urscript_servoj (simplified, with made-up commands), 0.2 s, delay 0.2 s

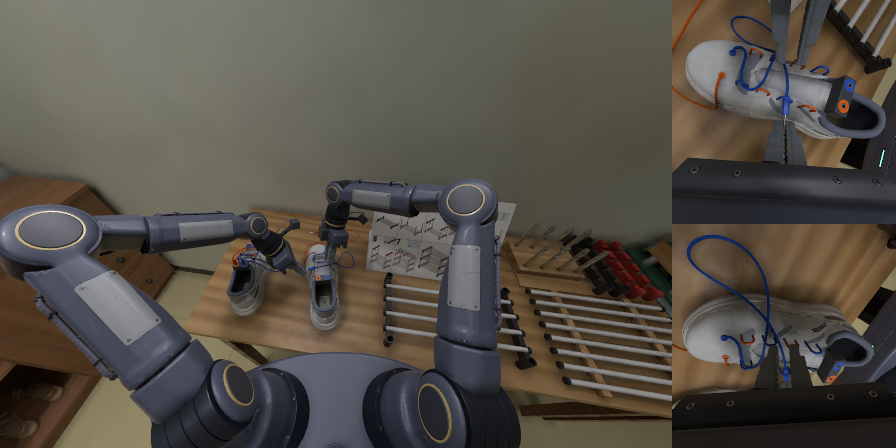R joints -1 61 37 78 -30 77 117, 442 23 924, -39 17 -91, -88 -37 31, 13. L joints 35 41 44 112 -25 44 -41, 404 107 912, -9 -50 -86, -88 -37 30, 2. Torso joints 527. Base. Head 0 49. Camera 52 0 1538, 66 0 -75, 0 -100 0
right: servoj([-0.0171, 1.0596, 0.6457, 1.3700, -0.5159, 1.3363, 2.0452])
right: rq_move(226)
left: servoj([0.6084, 0.7096, 0.7711, 1.9600, -0.4291, 0.7617, -0.7111])
left: rq_move(250)
set_torso([0.527])
set_base([0.000, 0.000, 0.0000])
set_head([-0.0007, 0.8493])

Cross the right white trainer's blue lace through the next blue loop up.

right: servoj([0.0060, 1.0572, 0.6496, 1.3791, -0.5073, 1.3234, 2.0306])
left: servoj([0.4725, 0.6426, 0.6992, 1.8700, -0.4799, 1.0216, -0.6428])
left: rq_move(255)
set_base([0.000, 0.000, -0.0001])
set_head([0.0005, 0.8494])
